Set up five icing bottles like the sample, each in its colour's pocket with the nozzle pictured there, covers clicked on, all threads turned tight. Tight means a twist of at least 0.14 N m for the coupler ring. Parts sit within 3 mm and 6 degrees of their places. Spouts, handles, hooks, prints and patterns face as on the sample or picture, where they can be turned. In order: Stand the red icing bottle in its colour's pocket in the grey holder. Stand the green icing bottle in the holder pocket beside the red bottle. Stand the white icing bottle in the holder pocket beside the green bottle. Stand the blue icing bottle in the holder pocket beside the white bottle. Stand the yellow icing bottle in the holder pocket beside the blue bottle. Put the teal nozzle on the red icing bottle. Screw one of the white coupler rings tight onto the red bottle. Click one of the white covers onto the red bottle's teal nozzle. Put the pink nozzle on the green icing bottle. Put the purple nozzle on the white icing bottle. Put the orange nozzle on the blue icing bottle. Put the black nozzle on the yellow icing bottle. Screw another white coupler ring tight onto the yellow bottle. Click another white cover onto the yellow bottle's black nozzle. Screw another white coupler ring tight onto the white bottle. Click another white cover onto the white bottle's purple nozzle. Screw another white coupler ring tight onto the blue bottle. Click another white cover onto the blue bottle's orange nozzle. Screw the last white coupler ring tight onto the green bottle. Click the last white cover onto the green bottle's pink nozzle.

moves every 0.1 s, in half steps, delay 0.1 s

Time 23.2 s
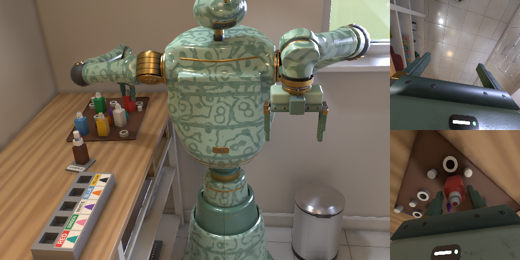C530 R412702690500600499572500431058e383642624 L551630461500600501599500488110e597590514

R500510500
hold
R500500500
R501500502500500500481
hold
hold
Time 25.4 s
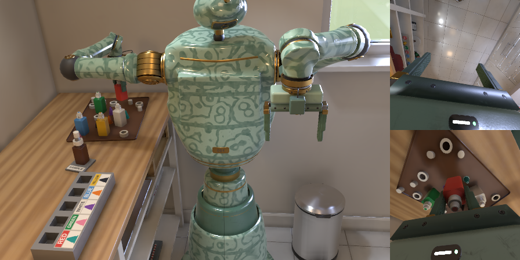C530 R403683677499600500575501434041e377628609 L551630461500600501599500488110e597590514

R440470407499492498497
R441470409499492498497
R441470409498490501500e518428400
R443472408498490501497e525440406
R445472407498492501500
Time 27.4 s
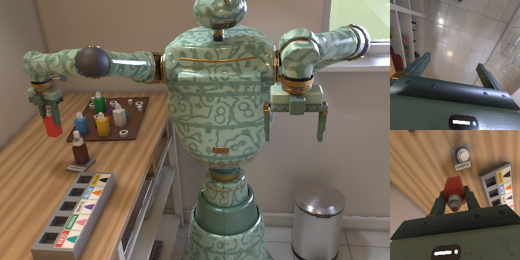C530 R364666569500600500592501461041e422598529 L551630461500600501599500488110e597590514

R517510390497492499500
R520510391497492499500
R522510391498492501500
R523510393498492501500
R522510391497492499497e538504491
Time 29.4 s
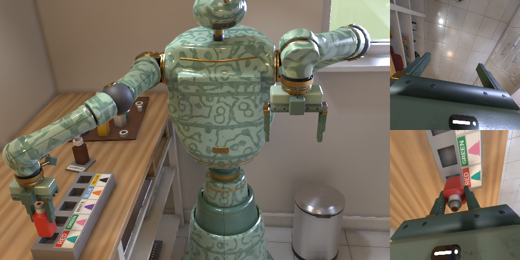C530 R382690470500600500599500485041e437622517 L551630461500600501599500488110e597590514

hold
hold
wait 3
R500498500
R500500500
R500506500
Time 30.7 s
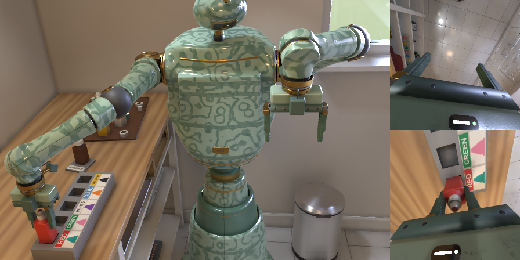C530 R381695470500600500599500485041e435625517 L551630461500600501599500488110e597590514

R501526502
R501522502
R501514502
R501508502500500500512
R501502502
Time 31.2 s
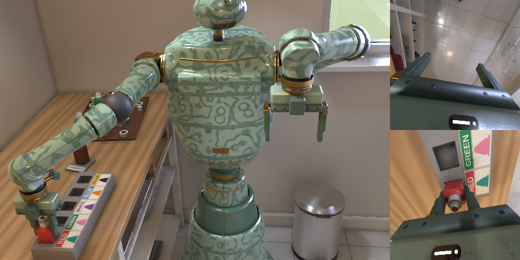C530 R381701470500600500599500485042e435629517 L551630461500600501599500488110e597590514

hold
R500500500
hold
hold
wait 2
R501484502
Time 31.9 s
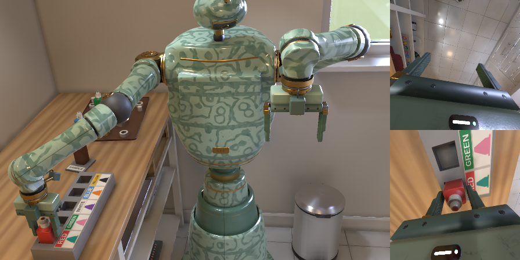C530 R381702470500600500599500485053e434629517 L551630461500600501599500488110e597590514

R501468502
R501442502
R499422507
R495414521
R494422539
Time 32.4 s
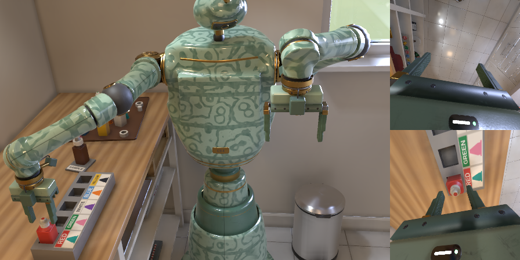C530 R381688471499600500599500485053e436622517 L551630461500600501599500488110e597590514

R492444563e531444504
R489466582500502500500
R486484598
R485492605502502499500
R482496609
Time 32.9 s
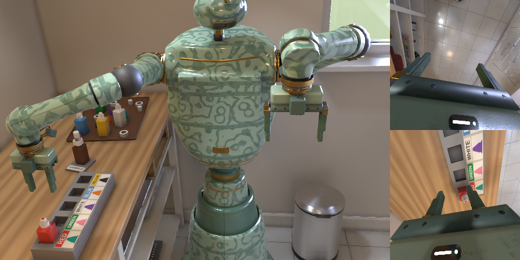C530 R379677492500600499599500484053e445609518 L551630461500600501599500488110e597590514

R483498610503502501505
R483498610503504501500e500486504
R483496610e489486506
R483496610e480488506
R483498610501502502500
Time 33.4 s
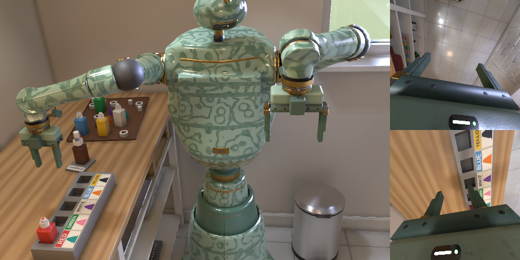C530 R375676521500600499598500482058e446605519 L551630461500600501599500488110e597591514

R483498610
R483498610502502499500
R484496608502502499500
R485496609503504501500
R488498610
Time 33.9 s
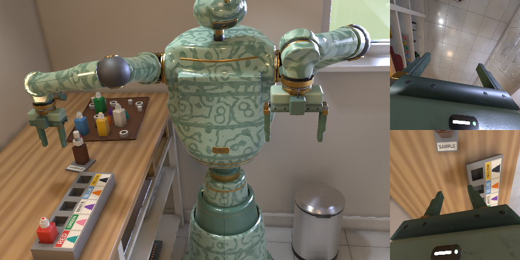C530 R371675550500600499598500480058e437603521 L551630461500600501599500488110e597590514

R488500610
R488500610500502500500
R491500608e429498533
R494500609502502499500e427500538
R495502611503504501500e426504543
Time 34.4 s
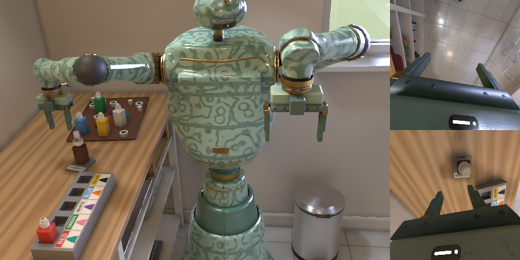C530 R369675583500600499598499478058e415603530 L551630461500600501599500488110e597590514

R497502610
R498504609
R500504608502502499500
R500504608500504500500
R503506609
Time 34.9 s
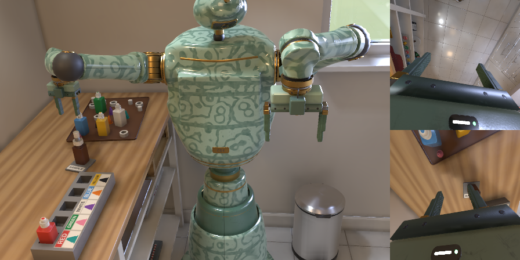C530 R369676609500600499597499476058e399605543 L551630461500600501599500488110e597590514

R504506611503502501500
R505506610503502501500
R506508607
R509508608501502502500
R509508608
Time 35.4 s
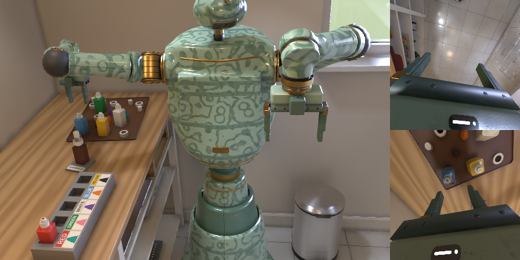C530 R371678639500600499597500474058e383609566 L551630461500600501599500488110e597590514

R509508608501504502500
R509510608
R508510606
R510508605502502499500
R509508604
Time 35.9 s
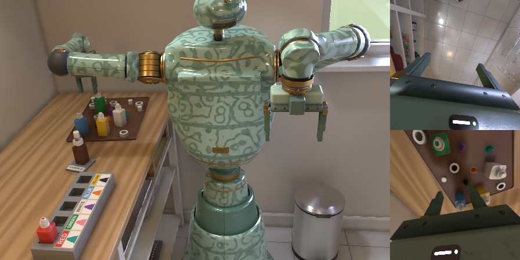C530 R375680671501600499596499472058e376622599 L551630461500600501599500488110e597590514

R507510596501502502500
R507514578
R505520556501502502500
R501524531
R498524513
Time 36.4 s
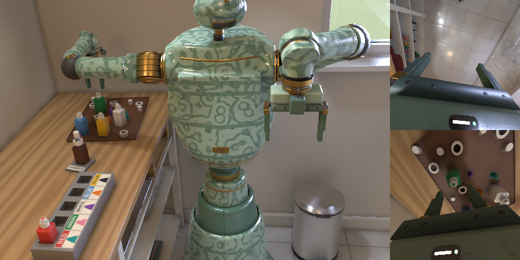C530 R377684689501600499596499471058e379632616 L551630461500600501599500488110e597590514

R497516504
hold
R500502500
hold
hold
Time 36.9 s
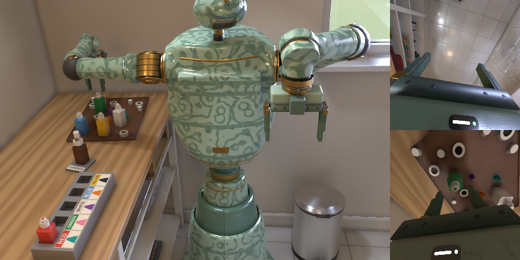C530 R376688690500600500596500471058e379633617 L551630461500600501599500488110e597590514

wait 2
R501510502500502500500
R504524503500504500500
R502540504
R500550500
R500552500
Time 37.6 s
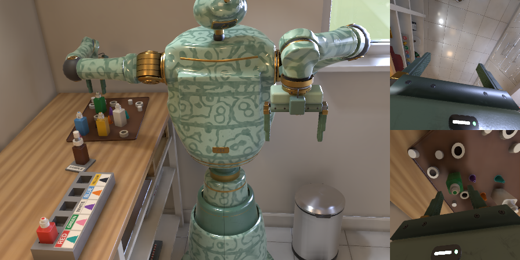C530 R377693690500600500595500469058e379635618 L551630461500600501599500488110e597590514

R500548500
R500536500
R500522500
R500510500
hold
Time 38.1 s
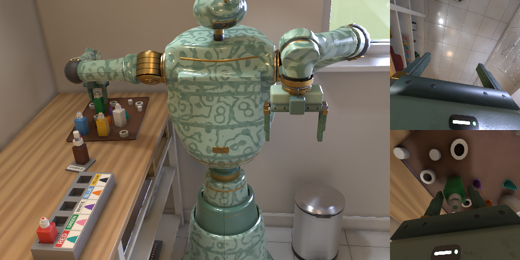C530 R377704690500600500595500469058e380637619 L551630461500600501599500488110e597590514

hold
R500500500500500500480
hold
hold
hold
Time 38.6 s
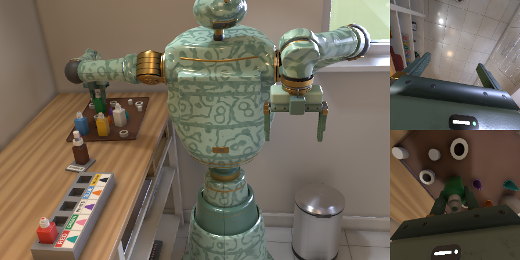C530 R377704690500600500595500469041e380637619 L551630461500600501599500488110e597590514

hold
R501498502500500500497
R501498502500500500497
R500500500500500500497
R500498500501500502497
hold
R500500500500500500500
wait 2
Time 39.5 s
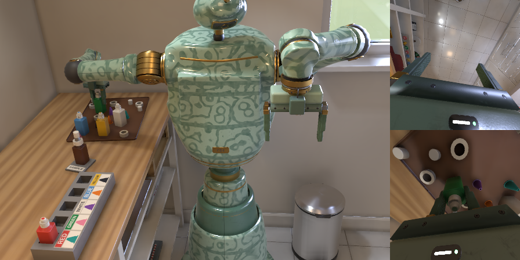C530 R377704690500600500595500469041e380637619 L551630461500600501599500488110e597590514

R500486500
R502468499
R501440493
R499418480
R496418453
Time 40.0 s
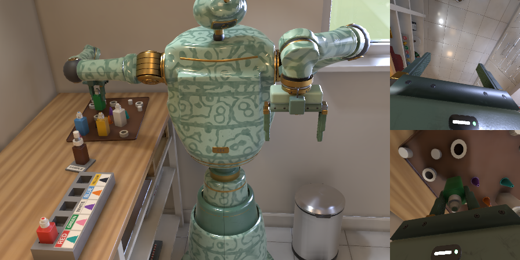C530 R377698689500600500595500469041e379635617 L551630461500600501599500488110e597590514

R493428427499498498500
R490444408499496498500
R490458399
R489464397
R489466397499498498500
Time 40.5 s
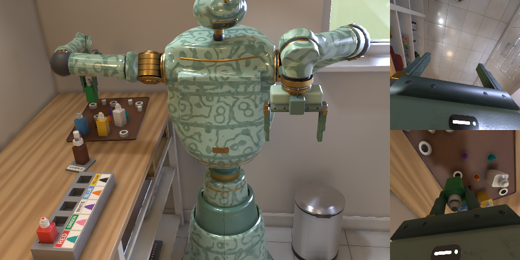C530 R374680670499600500596501471041e376620597 L551630461500600501599500488110e597590514

R490466395499496498500
R490466395
R490466395497496499500
R490466395
R492470394500498500500
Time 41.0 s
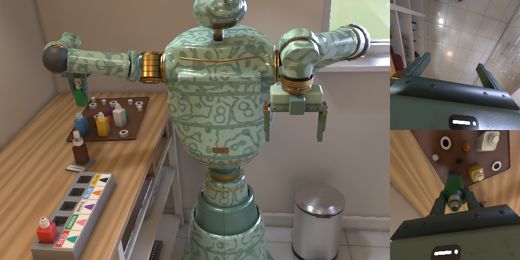C530 R371671641500600500596500473041e382607570 L551630461500600501599500488110e597590514

R494472393500498500500
R494474393497496499500
R495478392
R497484391500498500500
R502486391500498500500
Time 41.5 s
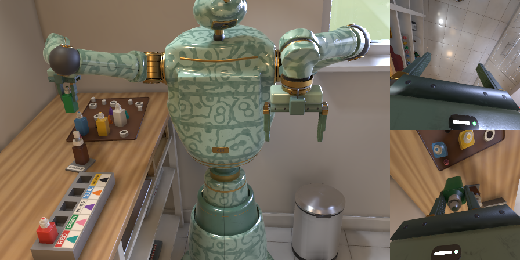C530 R368664609500600500597500475041e401601542 L551630461500600501599500488110e597590514

R503490390499496498500
R503494390
R506498391498498501500
R508500390498498501500
R511504391497496499500
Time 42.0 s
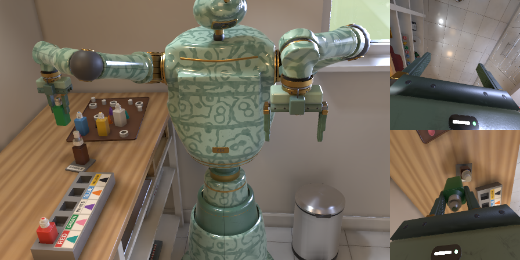C530 R369663583500600501597500477041e418600529 L551630461500600501599500488110e597590514

R512508390
R513514392498498501500
R515516391500498500500
R517520394500496500500
R520522395
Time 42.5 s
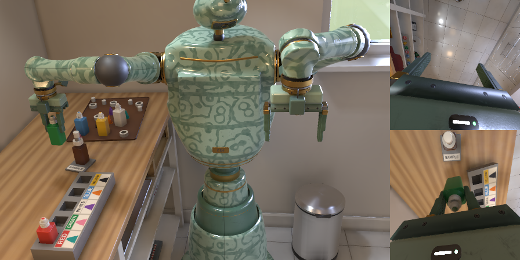C530 R373667550500600501598500480041e440603520 L551630461500600501599500488110e597590514

R520524395497498499500
R521526394497498499500
R522528396
R522528396498496501500
R521526397
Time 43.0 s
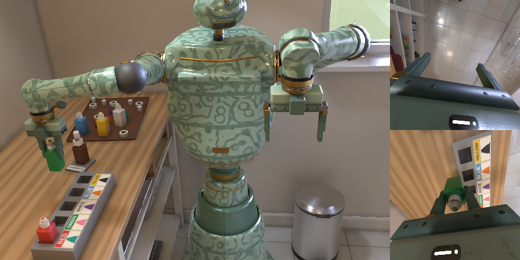C530 R378675522500600501598500482041e450609518 L551630461500600501599500488110e597590514

R521526397e512514496
R522526399497498499500
R519526402497496499500
R516528419
R511530440
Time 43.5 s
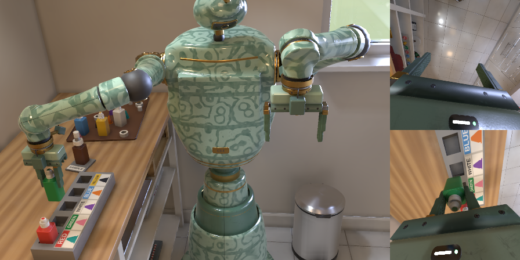C530 R383683494500600500599500485041e451615516 L551630461500600501599500488110e597590514

R507530465
R502526487
R501514497
R500504500
hold
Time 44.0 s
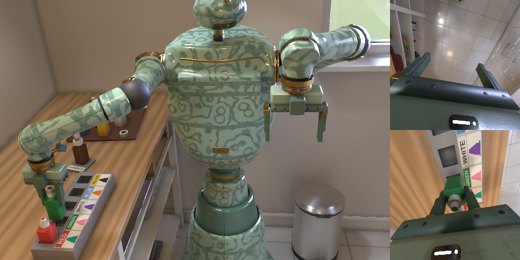C530 R384689488500600500599500485041e450619516 L551630461500600501599500488110e597590514

hold
hold
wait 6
R499506503
R498516501
R498522501
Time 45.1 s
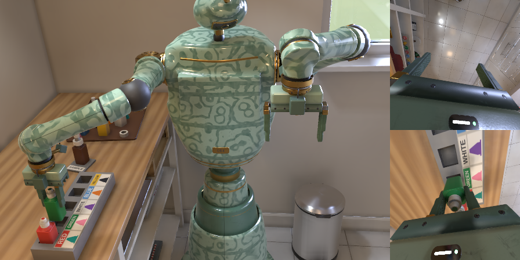C530 R384691488500600500599500485041e450619516 L551630461500600501599500488110e597590514

R501524502
R501526502
R502526499
R500526500
R501522502
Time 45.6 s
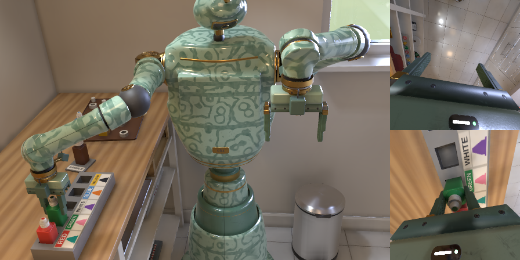C530 R384698488500600500599500485041e449624515 L551630461500600501599500488110e597590514

R501516502
R501510502500500500512
hold
hold
hold
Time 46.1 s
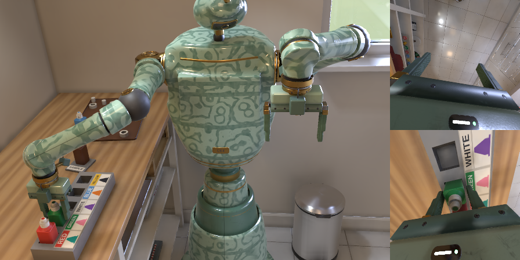C530 R384701488500600500599500485053e449626515 L551630461500600501599500488110e597590514

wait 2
R500486500
R500470500
R499444503e504462503
R499422507e503444505
R497414520e505446506
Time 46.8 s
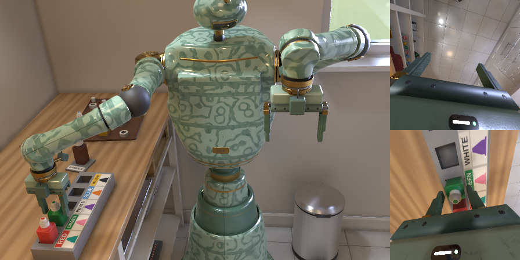C530 R384695488500600500599500485053e449622515 L551630461500600501599500488110e597590514

R493422538500502500500e508454507
R484444560500504500500e504462507
R479466581502504499500e501472506
R476484596502506499500e500484504
R474496602500506500500e489490501
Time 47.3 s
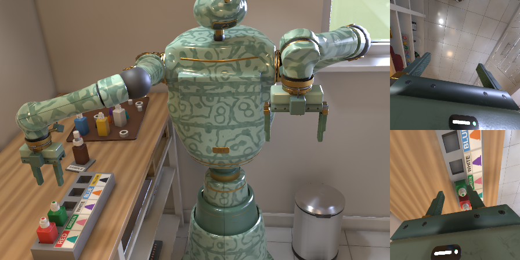C530 R381677500500600499599500483053e451610517 L551630461500600501599500488110e597590514

R473498604501506502500
R474498606503506501505
R474498606502506499500
R474498606500506500500
R472498607501506502500
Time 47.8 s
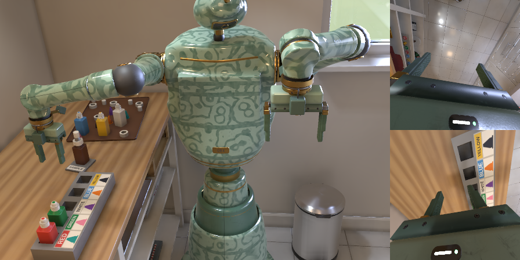C530 R375677529500600499597500477058e445608518 L551630461500600501599500488110e597590514

R473498604503506501500
R473498604502506499500
R474498606500506500500
R474498606500506500500e428494526
R474498606503506501500
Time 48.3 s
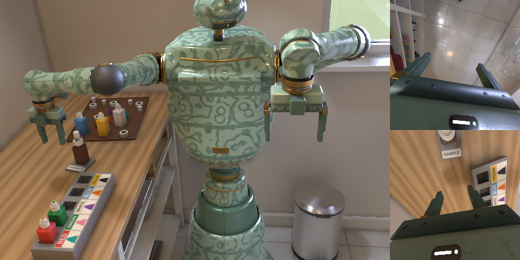C530 R368676557500600499596500472058e430608521 L551630461500600501599500488110e597590514

R477498607503508501500
R481498607501508502500
R488500608500506500500
R497500607500506500500
R509502608501506502500
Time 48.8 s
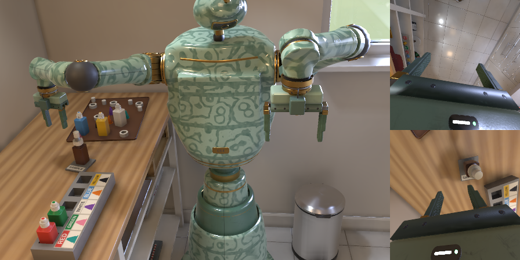C530 R363676586500600499594500466058e409608532 L551630461500600501599500488110e597590514

R519504605503508501500
R530504604502508499500
R539506601502506499500
R550508596501506502500
R558508589501508502500
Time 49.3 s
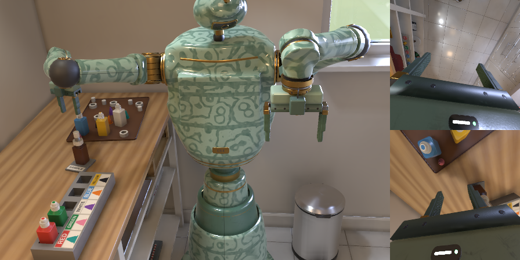C530 R371677617500600499592500460058e390612550 L551630461500600501599500488110e597590514

R566508583502508499500
R569510581502506499500
R571510580502506499500
R573510579500506500500
R571510576500506500500
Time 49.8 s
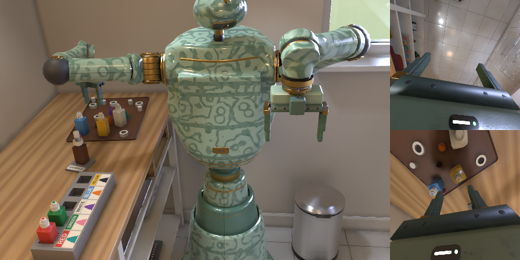C530 R388680637500600500589500454058e381616566 L551630461500600501599500488110e597590514

R566512570502506499500
R553516558502504499500
R540520542
R523524522500502500500
R509526509
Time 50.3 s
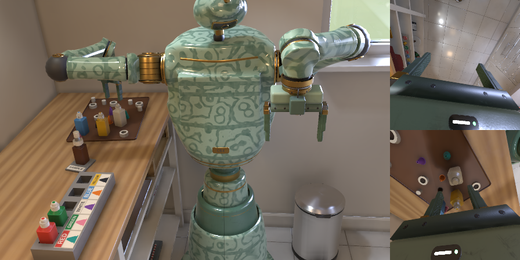C530 R404684654500600500587500451058e376622588 L551630461500600501599500488110e597590514

R502516504
R500506500
R500502500
hold
hold
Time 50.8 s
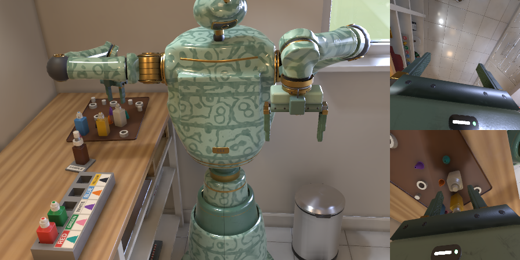C530 R405688655500600500587500450058e375622590 L551630461500600501599500488110e597590514

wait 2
R500510500
R500524500
R500540500
R501550502
R501552502
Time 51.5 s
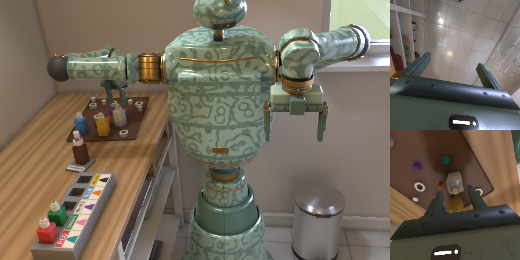C530 R405694655500600499587500450058e375623592 L551630461500600501599500488110e597590514

R500548500
R499536498
R500522500
R500510500
hold
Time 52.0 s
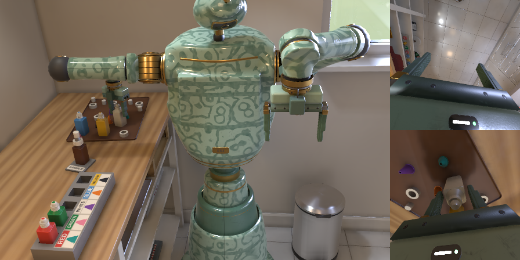C530 R405704655500600499587500450058e375625594 L551630461500600501599500488110e597590514

hold
R501500502500500500480
hold
hold
hold
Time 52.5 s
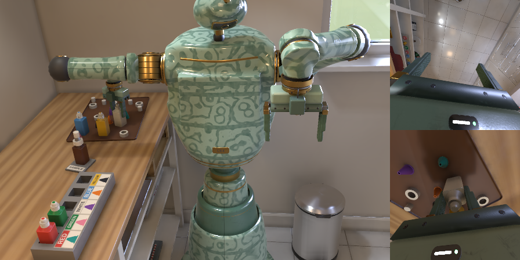C530 R405704655500600500587500450041e375625594 L551630461500600501599500488110e597590514

hold
R500498500500500500497
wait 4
R501486502
R501468502
R500440500
R499416498
R493404490
